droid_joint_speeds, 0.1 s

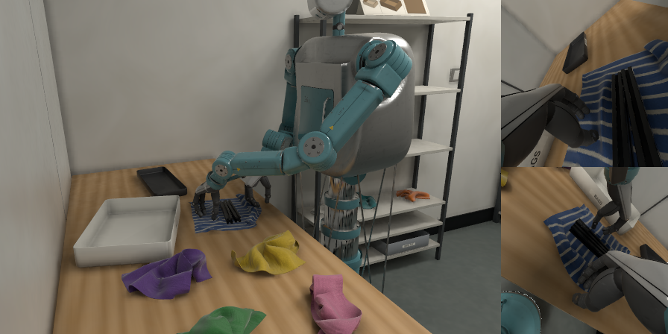R joints 2 17 -48 117 -10 -91 57, 282 -82 19, -25 4 -97, 96 -13 -25, 20, tips 15 29 124, 21 65 125, 4 64 125. L joints 42 0 -55 58 45 -48 -24, 485 -65 15, 0 -1 -100, -47 89 0, 34, tips 15 -22 124, 21 -72 125, 4 -72 125. Torso joints 376. Base. Camera 800 1097 532, -36 -89 -29, -92 38 -2

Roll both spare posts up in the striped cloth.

[-0.05, -0.01, -0.02, 0.03, 0.00, -0.06, 0.00, 0.79, 0.000, 0.000, 0.000, 0.000, 0.000, 0.000, 0.000, 0.000, 0.000, 0.00, 0.00, 0.00, 0.01, 0.00, 0.00, 0.00, 0.62, 0.000, 0.000, 0.000, 0.000, 0.000, 0.000, 0.000, 0.000, 0.000, 0.000, 0.000, 0.000, 0.00]
